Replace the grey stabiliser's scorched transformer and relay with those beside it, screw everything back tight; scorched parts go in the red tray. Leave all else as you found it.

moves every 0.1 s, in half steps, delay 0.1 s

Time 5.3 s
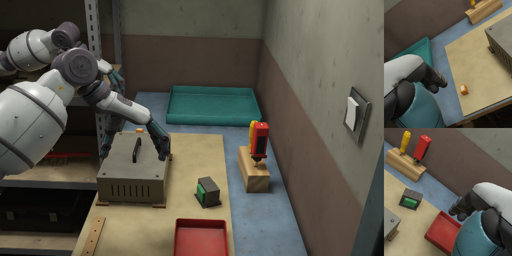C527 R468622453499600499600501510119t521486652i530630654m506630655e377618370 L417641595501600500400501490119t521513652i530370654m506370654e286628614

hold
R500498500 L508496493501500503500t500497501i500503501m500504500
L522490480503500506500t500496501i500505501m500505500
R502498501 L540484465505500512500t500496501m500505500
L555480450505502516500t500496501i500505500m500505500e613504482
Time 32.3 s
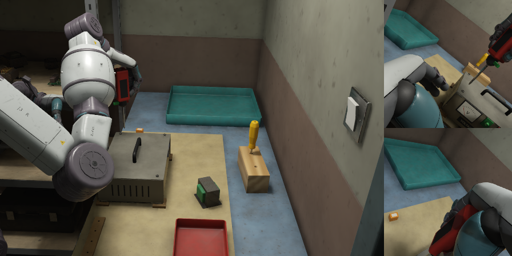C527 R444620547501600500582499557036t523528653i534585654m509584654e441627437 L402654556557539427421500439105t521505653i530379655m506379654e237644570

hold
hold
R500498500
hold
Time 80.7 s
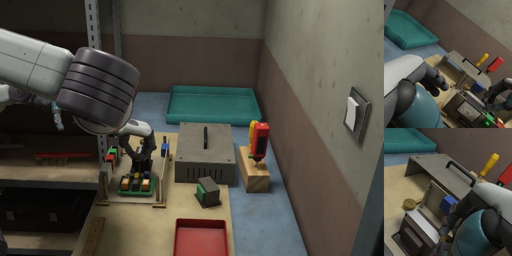C527 R462663517504599514593492537008t531541652i534574655m508565651e463559400 L402654556557539427421500439105t521505653i530379655m506379654e237644570

Rt488531486m500489495
Ri496481492m500485493
Rt498530487i496483493m499480491e493512487
R503500499t504527490i496486494m499480491e487530479
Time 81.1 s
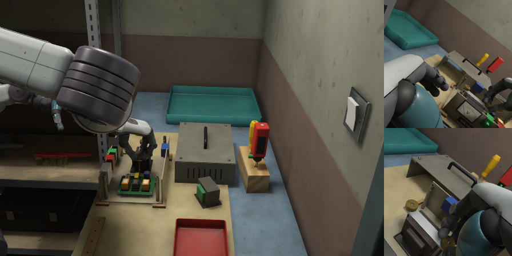C527 R461663518503599514592492538010t513542651i535569653m509574655e464559401 L402654556557539427421500439105t521505653i530379655m506379654e237644570

Rt507527490m499479490e483534472
Rt509530489i497486494m500478489e482536474
Rt509530488e482534474
Rt509531488m498479490e481534476
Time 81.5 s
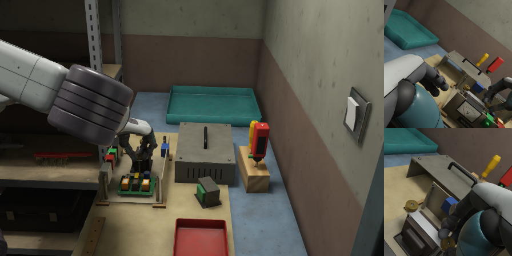C527 R461663518503599513592492538010t513541651i535569653m509573655e461566397 L402654556557539427421500439105t521505653i530379655m506379654e237644570

Re480534478
Rt509528489i495487494m499480490e482532479
Rt509529489e482532479
Rt509531487i496485493m501480489e481532480
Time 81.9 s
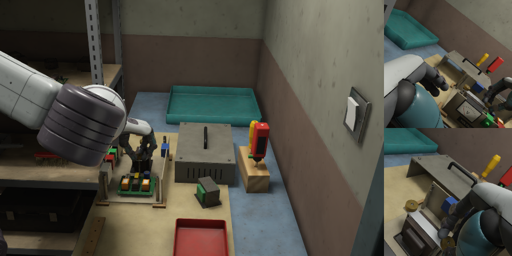C527 R461663518503599514592492538009t514541651i535569653m506572655e457573393 L402654556557539427421500439105t521505653i530379655m506379654e237644570

R501500498t508526490i497487494m499483491e480532482
R501500498502500501500t506521493i497489495m499486493e480532482
Rt507525491i496487494m500485492e481532485
Rt506523492i496487495m500486493e480532487
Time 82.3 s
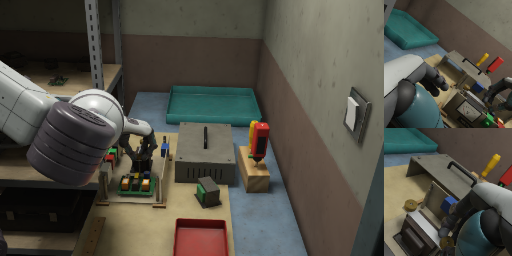C527 R461663517503599514592492538011t518540651i535572654m508571654e453580389 L402654556556539427421500439105t521505653i530379655m506379654e237644570

Rm500487494e479532488
Rt504521493i497487495e478534490
Re478534490
Re478534490
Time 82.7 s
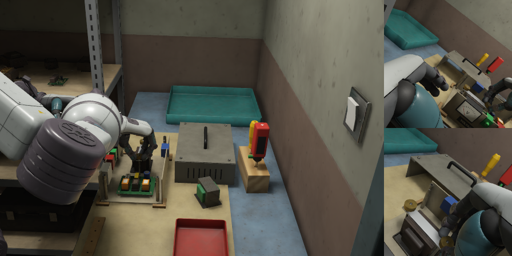C527 R462663517503599514592492538012t519540652i534572654m509571654e449587387 L402654556557539427421500439105t521505653i530379655m506379654e237644570

Re479534493
Re477534492
Re476536494
Rt505526491i496484494m499486493e473536494
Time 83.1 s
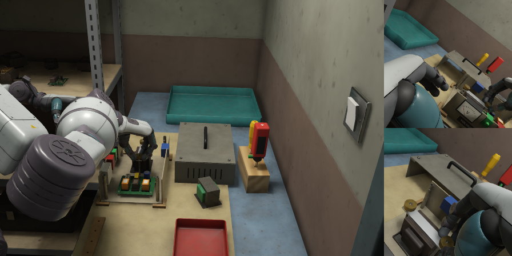C527 R462663517502599514592492538012t520539652i535572654m509571654e444595385 L402654556557539427421500439105t521505653i530379655m506379654e237644570

Rt504522493i496486495m499488495e472538496
Rt505526491i496484494m499486493e472538496
Rt505524492i497485494m499487494e471540498
Ri497485494e469542499
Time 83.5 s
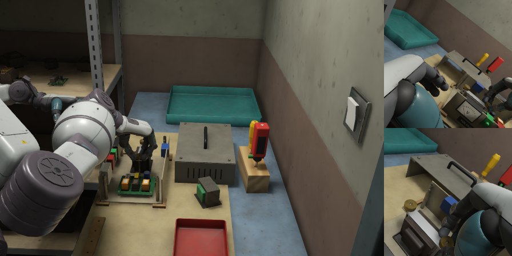C527 R462663517502599514592492538012t520539652i534572654m508570654e438602384 L402654556556539427421500439105t521505653i530379655m506379654e237644570

Re468540501
R500500500t505528490i496483493m499486493
Rt505530488i496482492m499485492e488512500
Rt505526491i496484493m500487493
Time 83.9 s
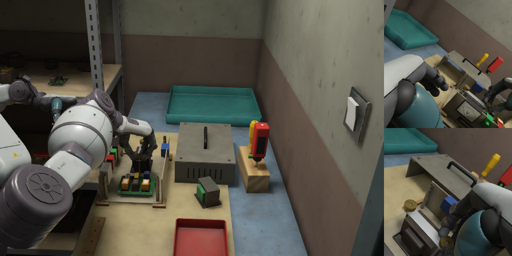C527 R461663517502599514592492538011t520539652i534572654m508570654e432610383 L402654556557539427421500439105t521505653i530379655m506379654e237644570

Rt504522492i496486494m501489494
Rt504522493
Rm500489495
Rt502513496i499492497m499494497
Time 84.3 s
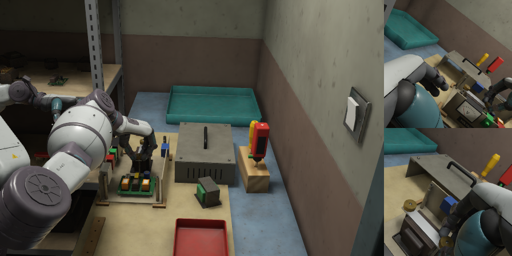C527 R462663517503599514592492538012t521539652i533573654m509570654e432610383 L402654556557539427421500439105t521505653i530379655m506379654e237644570

R500498500500502500500t500502500i500499500m499499500
R500496500500500500500t499500500i501500500m499500500
R500496500501494498500i500499500
R500496500501482498500m501500499
R500498500500468500500t500502499
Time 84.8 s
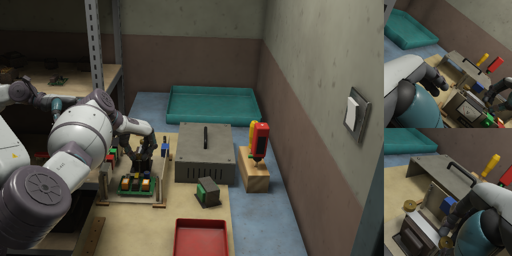C527 R462662517503599514592492538015t521537653i534574655m508571654e432610383 L402654556557539427421500439105t521505653i530379655m506379654e237644570

R499498502500454500500i499498499
R499498502500440500500m500498499
R500498500502434501500t501504500i499497499
R500498500501434503500t502512498i498493498m500494498
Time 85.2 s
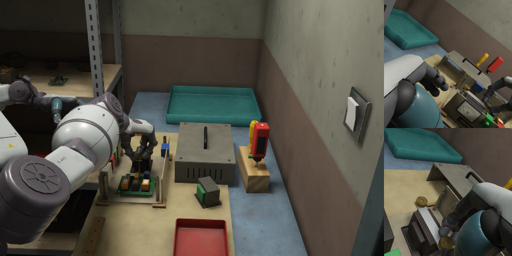C527 R462662517500599513578492562016t521537652i534574655m509572654e435600377 L402654556557539427421500439105t521505653i530379655m506379654e237644570

R501498503501440503500t501508499i499495499m500496499
R501496503500454500500t500500499i500499500m500499500
R499496502496472498500t500498500i500501500m500501500
R496496503491494495500i500501500m500502500
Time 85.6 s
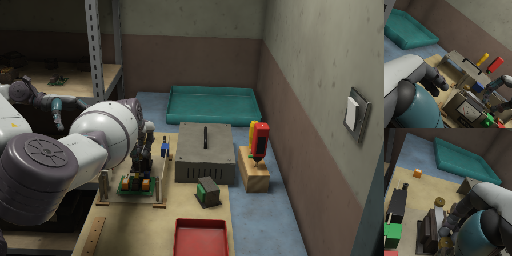C527 R462662517493599511540493592015t521538653i534574655m509572654e440589376 L402654556557539427421500439105t521505653i530379655m506379654e237644570

R496494503488510493500t499498500i500501500
R496494503487516491500i500502500m500502500
R503496506489514491500t500495499i500504499m500504499e511512522
R518498517493506496500t500497500i500504500m500504499
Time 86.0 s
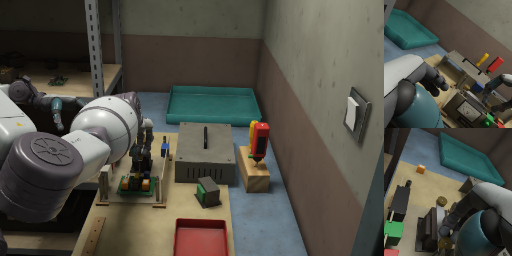C527 R462662518498600503541498591020t521535652i534576655m509575655e441591379 L402654556557539427421500439105t521505653i530379655m506379654e237644570

R530498521i500504500m500505500
R529500518i500504500m500504500
R524502518t500505500m500502500
R514502524t501508499
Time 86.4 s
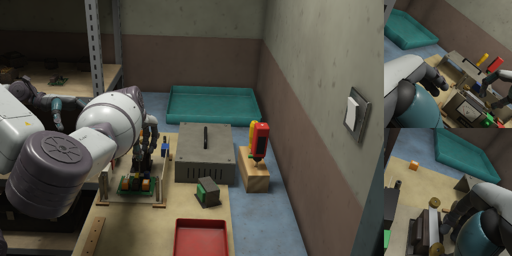C527 R466661521500600500543500590033t520527653i534581655m509580654e444592384 L402654556557539427421500439105t521505653i530379655m506379654e237644570

R507502529t502509499
R494502531t504509499
R481502526t505506499
R470502513t505503500
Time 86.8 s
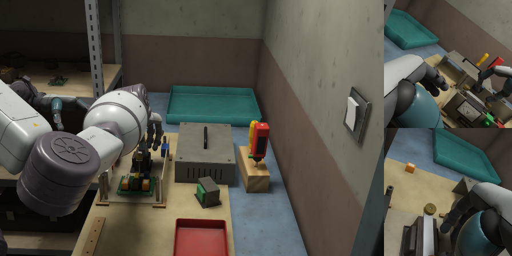C527 R468661526500600500543500590027t518534652i534583654m509580654e446595389 L402654556557539427421500439105t521505653i530379655m506379654e237644570

R465502497t503499500m500501500
R475500484t500497501m500503500
R486500476t499494501
R494504474t498490502
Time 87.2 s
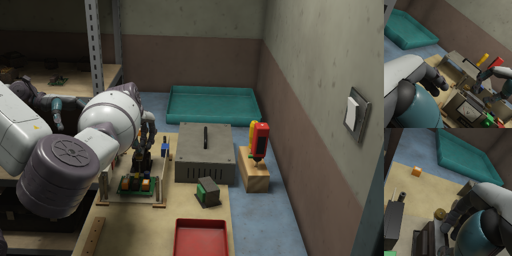C527 R463661527500600500543500590022t522540651i534583654m509581654e445597388 L402654556557539427421500439105t521505653i530379655m506379654e237644570

R502504471t497487503
R513504473t494484503
R521506478t491484503
R527506485t490489501
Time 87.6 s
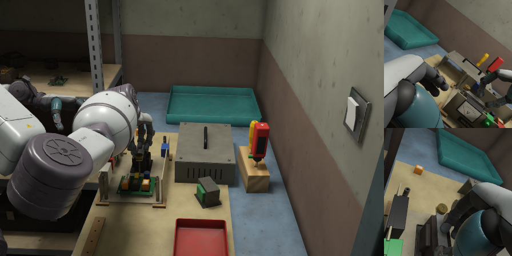C527 R461660523500600500543500590025t528538652i534583654m509583654e444594384 L402654556557539427421500439105t521505653i530379655m506379654e236644570

R528506495t490494500
R527504506t493500500
R522500514t500505500
R513498521t503508499
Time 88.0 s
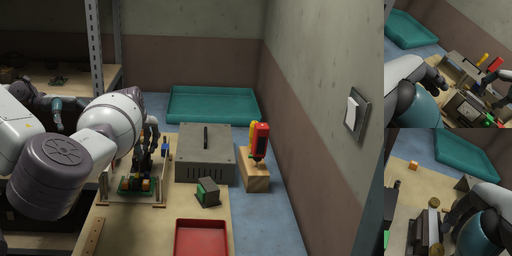C527 R467661521500600500543500590039t517524653i534583654m509583654e444593384 L402654556557539427421500439105t521505653i530379655m506379654e237644570

R506498526t505508499
R493500530t506508499
R480500528t506507499
R469500515t508505500
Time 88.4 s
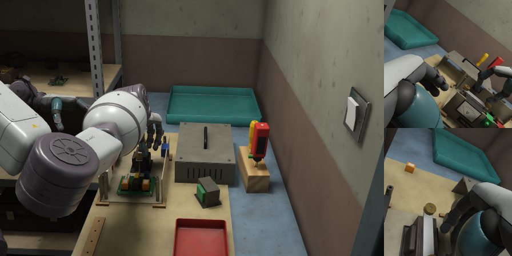C527 R468661526500600500543500590032t516531653i534583654m509583654e446596389 L402654556557539427421500439105t521505653i530379655m506379654e237644570

R463500500t509502500
R470500484t506499501
R482500474t503497501
R494502474t501494501
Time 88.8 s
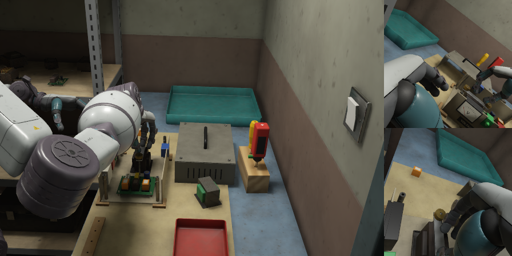C527 R462661527500600500543500590023t524540651i534583654m509583654e445597388 L402654556557539427421500439105t521505653i530379655m506379654e237644570

R502504471t498491502
R506504464t495490502
R506504464t492489502
R506504476t491491501
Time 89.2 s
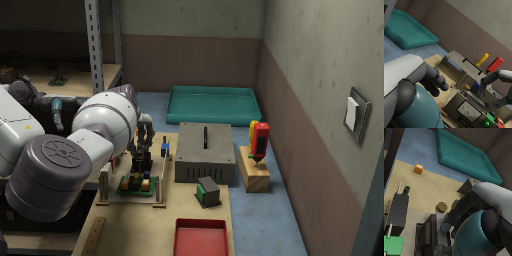C527 R461661521500600500543500590026t529537652i534583654m509583654e443594383 L402654556557539427421500439105t521505653i530379655m506379654e236644570

Rt495497500
Rt499502500
Rt500504500
Rt501503500
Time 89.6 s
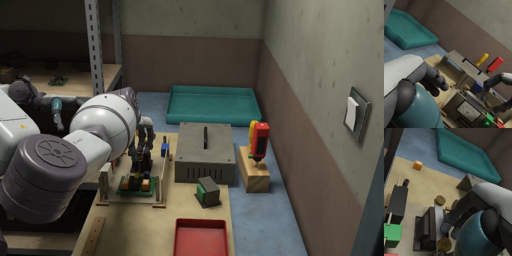C527 R462661518500600500543500590033t521529653i534583654m509583654e442592381 L402654556557539427421500439105t521505653i530379655m506379654e237644570

R500500500
R511500509e509498509
R524500518
R528500520t500501500
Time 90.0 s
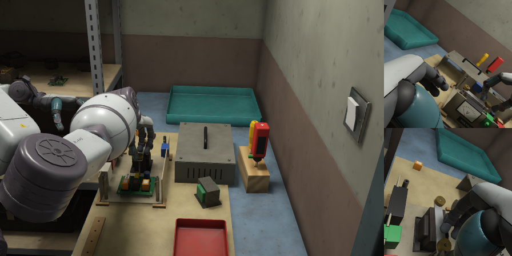C527 R463661519500600500543500590031t521532653i534583654m509583654e443592381 L402654556557539427421500439105t521505653i530379655m506379654e237644570

R524500518
R518502521t500509499
R511502529t502510498
R501502532t504511498
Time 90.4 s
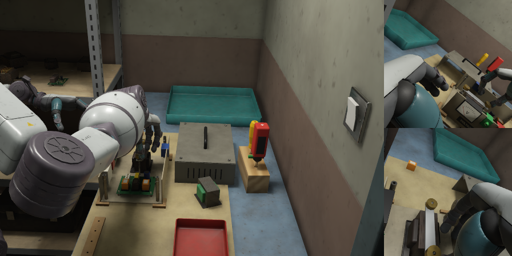C527 R468661522500600500543500590036t518526654i534583654m509583654e445593385 L402654556557539427421500439105t521505653i530379655m506379654e237644570

R484500532t505509499
R472500521t505505500
R465500506t502499500
R472500489t500496501
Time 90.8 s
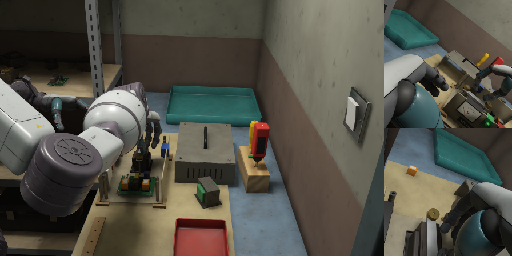C527 R467661528500600500543500590026t521537652i534583654m509583654e446597390 L402654556557539427421500439105t521505653i530379655m506379654e237644570

R480500478t499495501
R491502475t498494501
R498504474t498490502
R507504474t495488502
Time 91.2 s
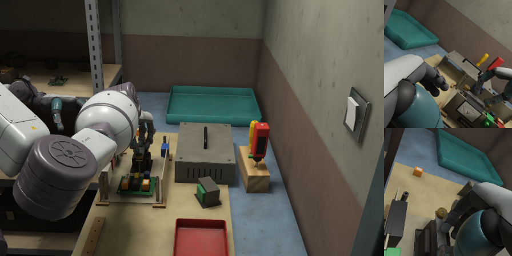C527 R461660526500600501543499590022t524541652i534583654m509583654e444596387 L402654556557539427421500439105t521505653i530379655m506379654e237644570

R517504477t493488502
R525506484t490488502
R529506489t489491501
R529508498t489496500
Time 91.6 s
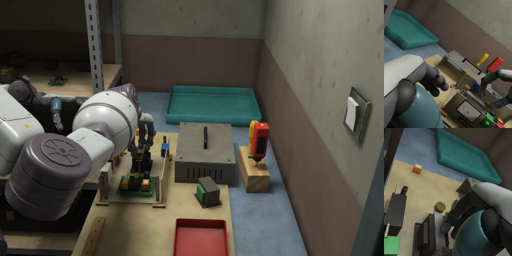C527 R462660522500600500543500590031t527532653i534583654m509583654e444594384 L402654556557539427421500439105t521505653i530379655m506379654e237644570

R527506508t493502499
R521500521t497505499
R511498526t500506499
R498498529t503506500
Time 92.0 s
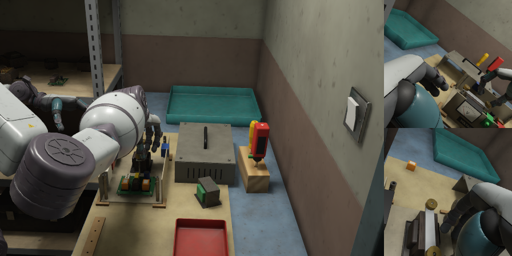C527 R468661522499600500543500590038t515525654i534583654m509583654e445594386 L402654556557539427421500439105t521505653i530379655m506379654e237644570

R487500527t504506500
R476500519t507505500
R467502507t509504500e499504502
R466500491t510500501
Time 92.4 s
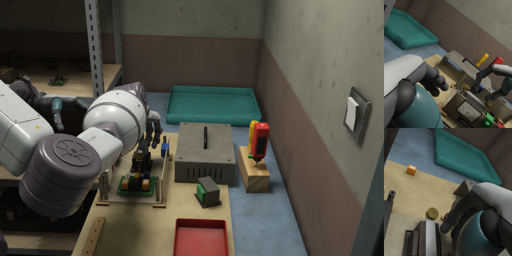C527 R466661528500600500543500590028t513535652i534583654m509583654e446597390 L402654556557539427421500439105t521505653i530379655m506379654e237644570

R476500478t508497501
R488502473t505494501
R497504473t503491502
R507504474t499488502
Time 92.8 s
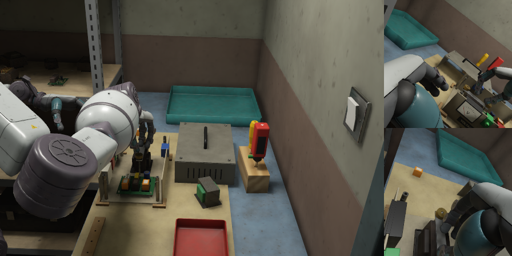C527 R461660526500600501543499590022t526541652i534583654m509583654e445596387 L402654556557539427421500439105t521505653i530379655m506379654e236644570

R514504478t495489502
R520504484t492489502
R525506488t489491502
R527506497t488495501
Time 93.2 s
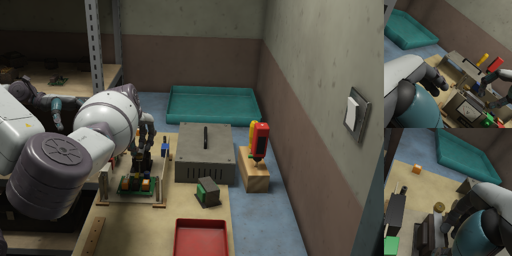C527 R463660522499600500543500590032t530531653i534583654m509583654e444593384 L402654556557539427421500439105t521505653i530379655m506379654e237644570

R528508506t488500500
R523506517t492506499
R515502527t496509498
R501500530t501510498
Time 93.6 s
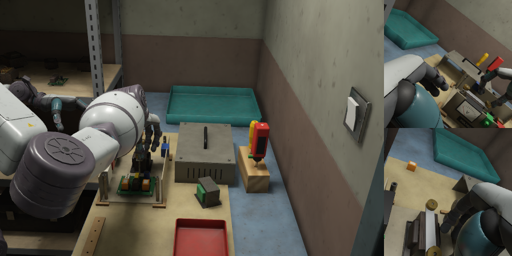C527 R468661522499600500543500590040t516523654i534583654m509583654e445594385 L402654556557539427421500439105t521505653i530379655m506379654e237644570

R486500529t503508499
R475500516t505505500
R468500505t506503500
R469500490t507500501
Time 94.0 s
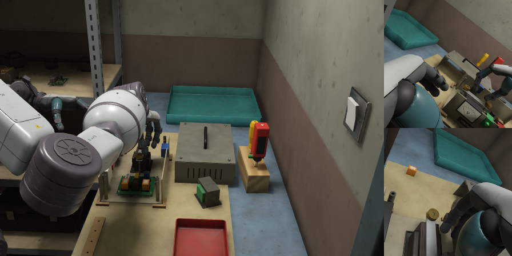C527 R466661528500600500543500590027t515535652i534583654m509583654e446597390 L402654556557539427421500439105t521505653i530379655m506379654e237644570

R478500479t506497501
R488502473
R498504471t502491502
R503504465t500488502
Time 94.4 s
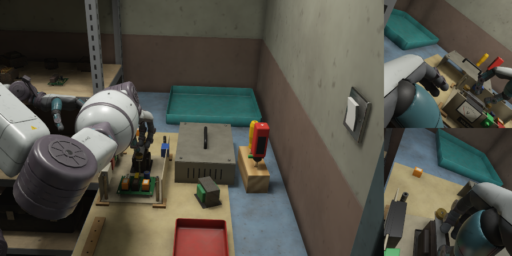C527 R461660526500600501543499590020t524542651i534583654m509583654e444596387 L402654556557539427421500439105t521505653i530379655m506379654e237644570

R506504460t496486502
R508504468t493487502
R506504485t493491501
Rt497501500
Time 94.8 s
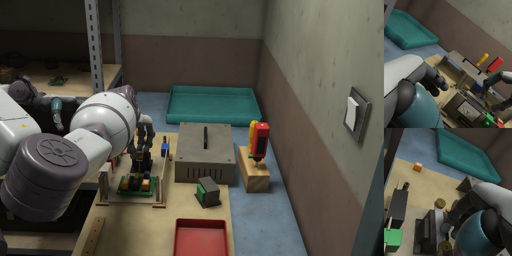C527 R462660519500600500543500590033t524530654i534583654m509583654e442592381 L402654556557539427421500439105t521505653i530379655m506379654e237644570

Rt499505499
hold
hold
hold
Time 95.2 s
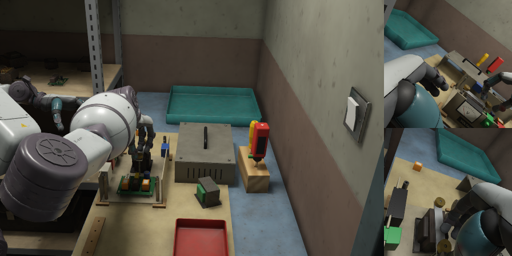C527 R462660519500600500543500590032t521531653i534583654m509583654e442592381 L402654556557539427421500439105t521505653i530379655m506379654e237644570

R501502498t500501500
hold
hold
hold
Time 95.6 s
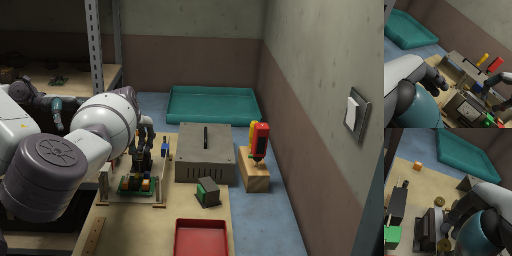C527 R462661518500600500543500590031t521532653i534583654m509583654e442592381 L402654556557539427421500439105t521505653i530379655m506379654e237644570

R514500508
R527500517e513502518
R529500518
R523500520
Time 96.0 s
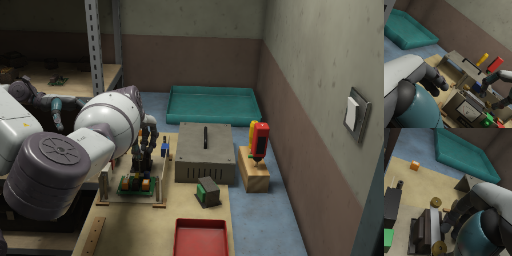C527 R465660520500600500543500590036t521527654i534583654m509583654e443592383 L402654556557539427421500439105t521505653i530379655m506379654e237644570

R517502523t501508499
R510502528t503509499
R496500532t504509499
R483500532t505507499
